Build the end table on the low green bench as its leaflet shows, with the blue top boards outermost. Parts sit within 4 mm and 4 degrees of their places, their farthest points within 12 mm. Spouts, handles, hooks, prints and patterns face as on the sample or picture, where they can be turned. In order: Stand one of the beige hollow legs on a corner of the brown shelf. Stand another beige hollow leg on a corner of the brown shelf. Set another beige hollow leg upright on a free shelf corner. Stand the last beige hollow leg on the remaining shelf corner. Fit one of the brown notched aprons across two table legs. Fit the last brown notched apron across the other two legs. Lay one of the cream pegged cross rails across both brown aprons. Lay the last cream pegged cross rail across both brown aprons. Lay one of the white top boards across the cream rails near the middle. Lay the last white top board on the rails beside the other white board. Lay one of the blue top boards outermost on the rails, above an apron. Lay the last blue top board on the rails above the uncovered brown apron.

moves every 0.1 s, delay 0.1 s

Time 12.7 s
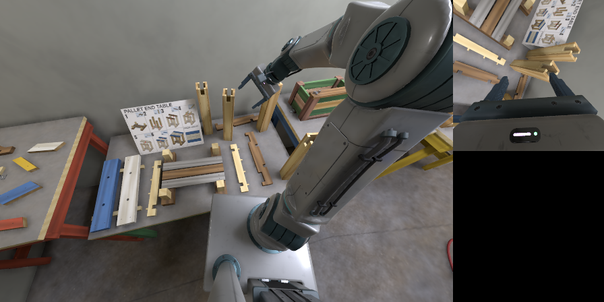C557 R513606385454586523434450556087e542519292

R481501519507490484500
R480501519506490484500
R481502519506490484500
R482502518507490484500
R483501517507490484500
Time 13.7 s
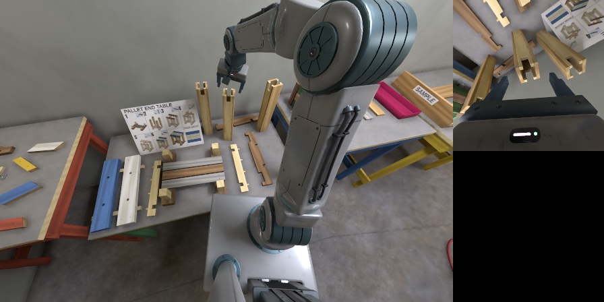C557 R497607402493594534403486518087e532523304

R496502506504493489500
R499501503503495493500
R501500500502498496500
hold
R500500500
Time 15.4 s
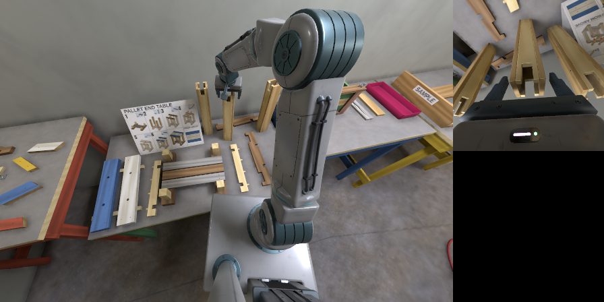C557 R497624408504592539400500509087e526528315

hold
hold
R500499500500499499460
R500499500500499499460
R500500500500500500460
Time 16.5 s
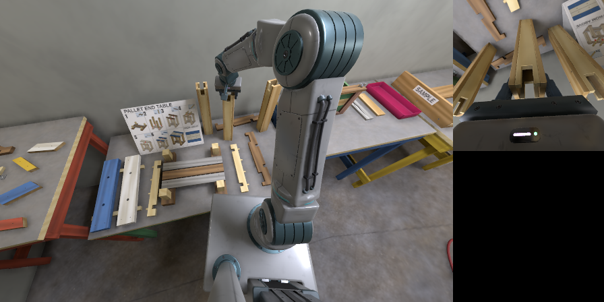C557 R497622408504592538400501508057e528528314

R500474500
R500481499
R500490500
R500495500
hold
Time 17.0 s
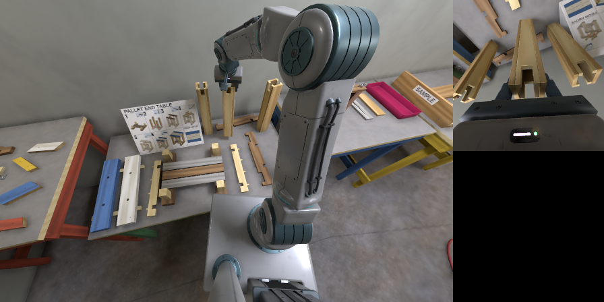C557 R497612408504592539400501508057e528526311

hold
R498492497500498500500
R495484493500494500500
R490474485501489501500
R485470477502485501500
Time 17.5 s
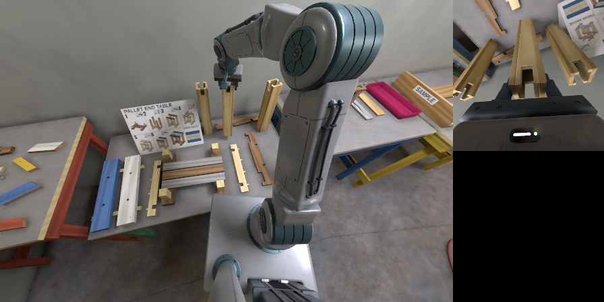C557 R496610407503592538400501505057e529525309

R478468473502483500500
R474470472501481499500
R471474473500481500500
R471477474500481500500
R469481475500480500500
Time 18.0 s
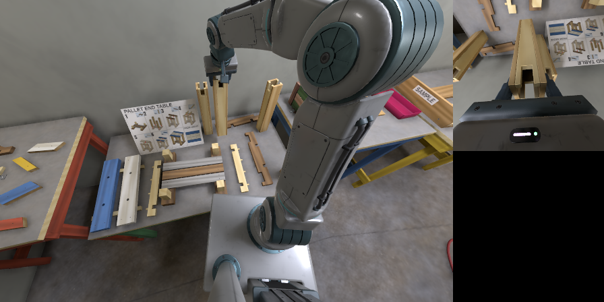C557 R485595394491592539403501475057e530520296

R467483476500480500500
R465486478499480500500
R464488479499481500500
R464491480499481500500
R463493480499481500500
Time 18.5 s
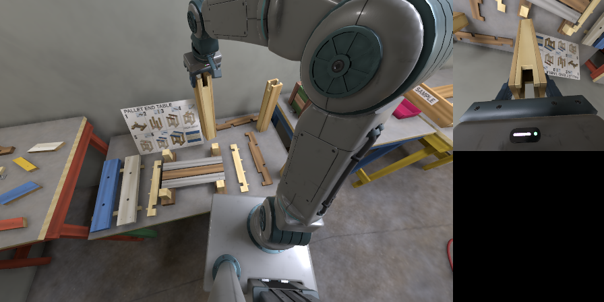C557 R466587381477592531420500441057e529519292

R462495482499480500500
R461498483499480500500
R460499484499481500500
R460500484499481500500
R459502486500481500500
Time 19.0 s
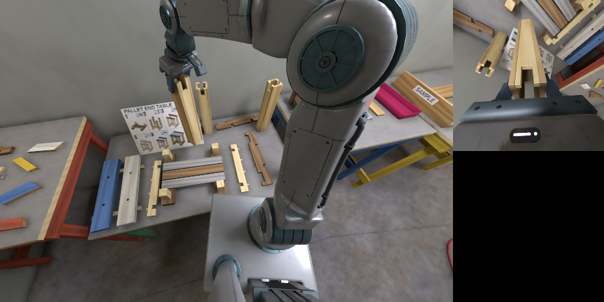C557 R448586373470593521442499419057e526521298

R460504488500481500500
R459505488500481501500
R459505488499480501500
R460506489500480501500
R462507490500481501500e481520528
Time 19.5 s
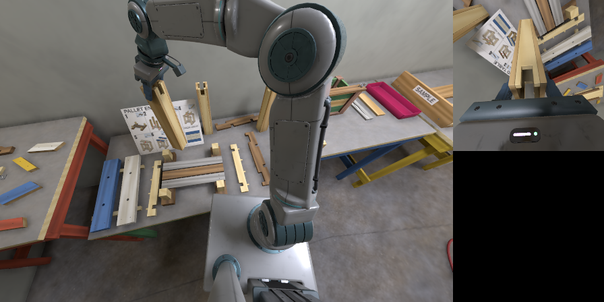C557 R427588367465593509473499404057e519527310

R464508491501481501500
R467508492501481501500
R474508493501482501500
R482508495500485501500
R492510498500491501500
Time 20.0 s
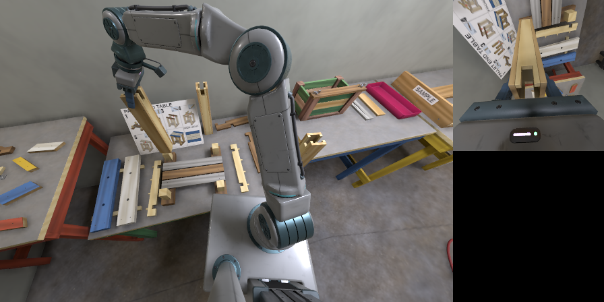C557 R409593362463593496510500400057e508539324

R498513499
R501509499
R501503500500500500500
hold
hold
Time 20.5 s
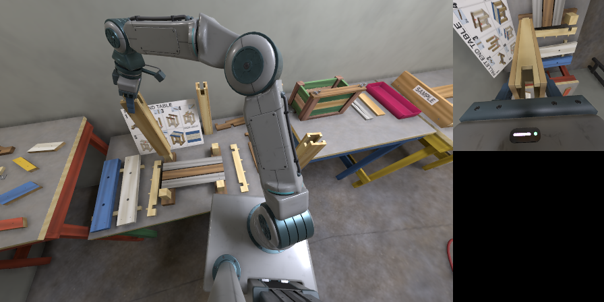C557 R407597362462592494515500401057e508540325

R501502499
R502506498
R502509498
R501510499
R501511500
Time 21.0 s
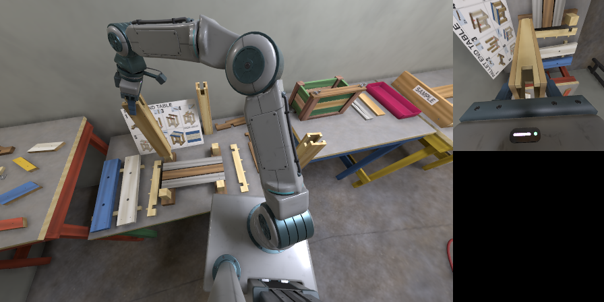C557 R408599361462592494515500401057e508540325

R501512500
R501509500
hold
hold
hold
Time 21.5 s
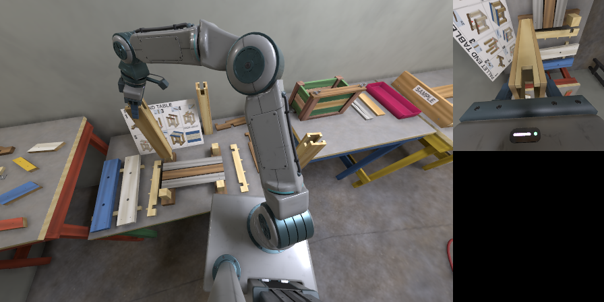C557 R408603361462592495515501401057e509540326

R500507500
R500515500
R500524500
R500528500
R500526500
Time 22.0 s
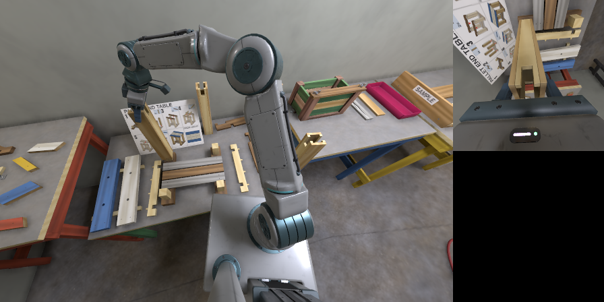C557 R407610361462592495515501401057e508541327

R500522500
R501518500
R501515500
R501512500
hold
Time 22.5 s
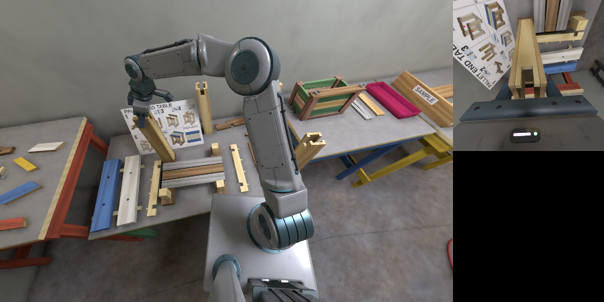C557 R407617362462592495515501401057e507543329

hold
R500507500
R500504500500500500528
R500503500
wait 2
R500497500
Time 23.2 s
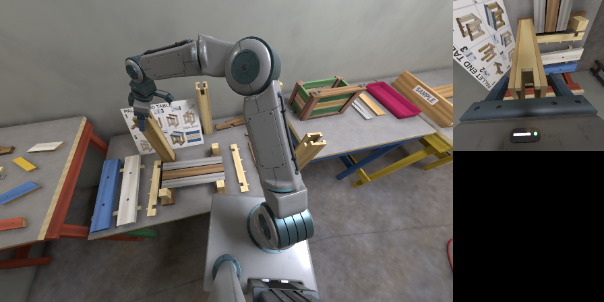C557 R408617361462592495515501401085e508543329

R501491501
R504482501
R507469501
R511462502
R522469508500504500500
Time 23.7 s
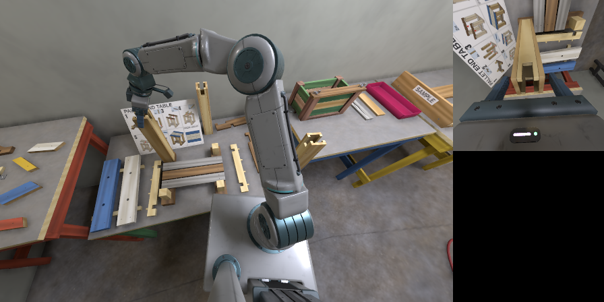C557 R409611362462592495515501401085e510541327

R536483516499508499500
R548495523499512499500
R552501525499513500500e533487492
R553505525499514500500
R553505525498514499500
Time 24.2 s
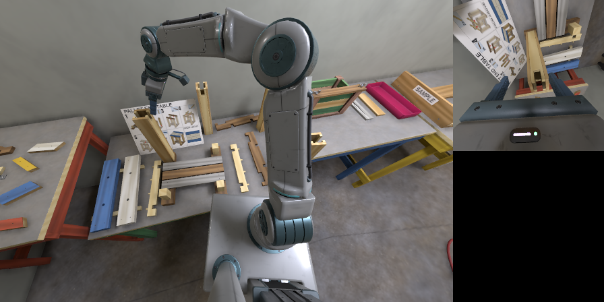C557 R430603371462592500498499400085e525533321

R553505525498514499500
R553504525499515499500
R554504525499515499500
R554504525499515499500
R554504525499515499500
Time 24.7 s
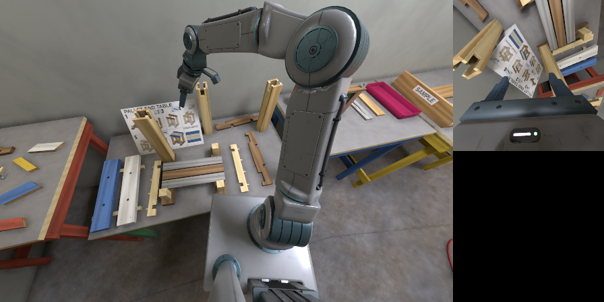C557 R455605382464593507475497403085e534529316

R555503525499516499500
R554502524499516499500
R554502524499516499503
R554502524499516499500
R555501524500515499500
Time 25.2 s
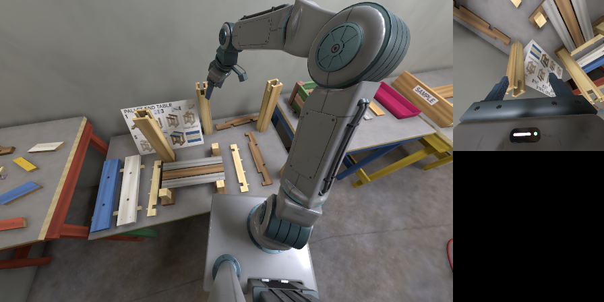C557 R482606395468593515449496414088e542527312

R555501523500515499500
R555501523500515499500
R555501523500515499500
R556500523501515499500e515505503
R556500522501514499500
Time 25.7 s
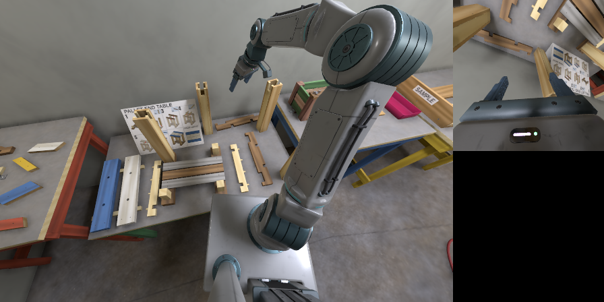C557 R511607407474594522428497431088e548528312

R556500521501513499500
R555500521502513499500
R555501520503513500500
R554501519503512500500
R549502518502510500500
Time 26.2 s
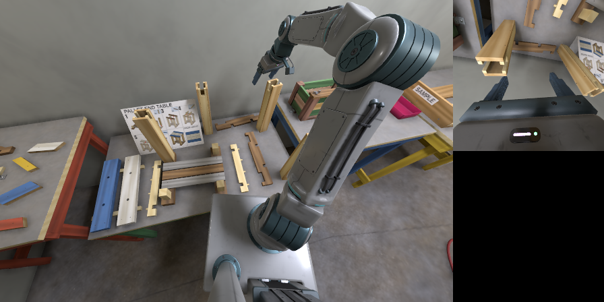C557 R539607418481593530413499450088e556532315

R537503514502508499500
R524504509502505499500
R512502504501503500500
hold
hold
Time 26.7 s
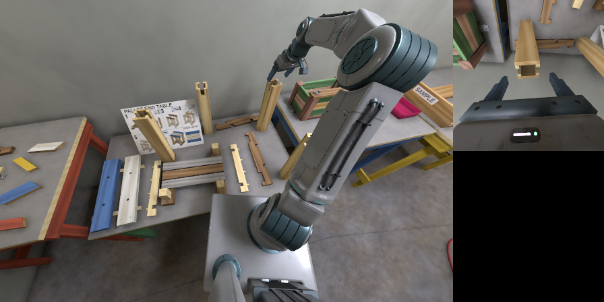C557 R556608424485592535408500461088e561535318

hold
hold
hold
R499505501
R499512502
R498522504
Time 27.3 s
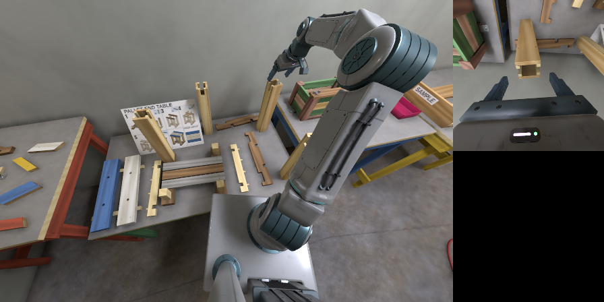C557 R556609424485592535408500461088e561536318

R498528505501500499500
R497528504
R497524503
R498519503
R499515503
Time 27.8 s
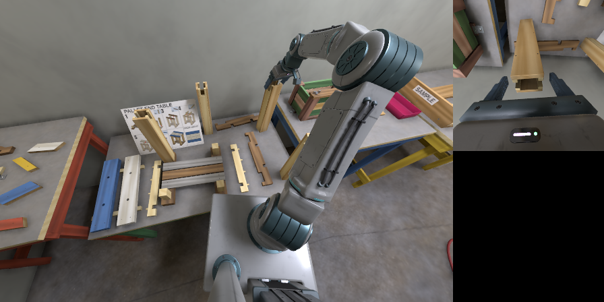C557 R555621426486592536408501461088e562538322

R500508502
hold
hold
R500499500500500500460
R500500500500500500460
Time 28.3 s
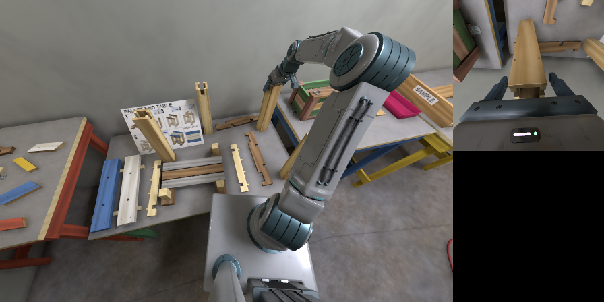C557 R554625427486592536408501461088e562540324

R500500500500500500460
R500500500500500500490
R500499500500500500490
R500494500500500500490
R500487500
R500477500
